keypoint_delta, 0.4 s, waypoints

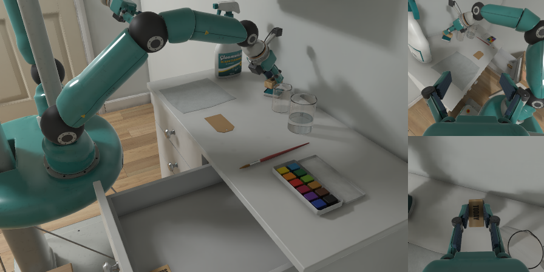R 217 476 1081, 47 76 45, 69 0 -73, 31. L -199 319 1169, 71 37 -60, -50 -33 -80, 96. Camera 667, -1 54 84, 100 3 0

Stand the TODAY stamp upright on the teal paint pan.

R505509502506499495493499509 L500500500500500500500500500
